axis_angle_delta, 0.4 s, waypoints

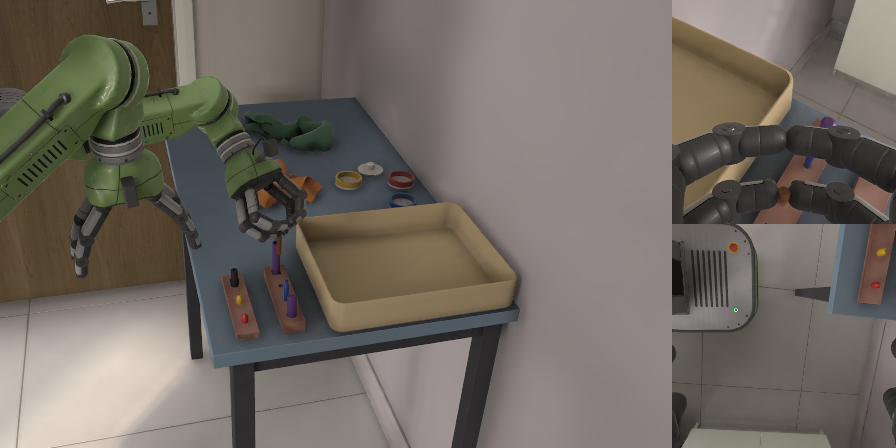R 299 -98 234, 7 12 -99, 100 4 7, 126, tips 18 -74 147, 18 74 147, -18 74 147, -18 -74 147. L 552 28 129, 33 -69 -64, -91 -42 0, 0, tips 18 7 130, 18 -6 130, -18 -10 131, -18 10 131. Base. Camera 222 -947 789, 33 78 -53, 93 -36 5

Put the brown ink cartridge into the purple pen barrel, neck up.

right position: 0.0 0.0 0.0; rotation: -0.93 0.33 -0.18 0.1
left position: 0.3 2.5 1.7; rotation: -0.33 0.69 -0.65 0.3; thumb: 0.0 -0.1 0.0; index: 0.0 0.1 -0.1; middle: 0.0 0.5 -0.2; ring: 0.0 -0.4 -0.2
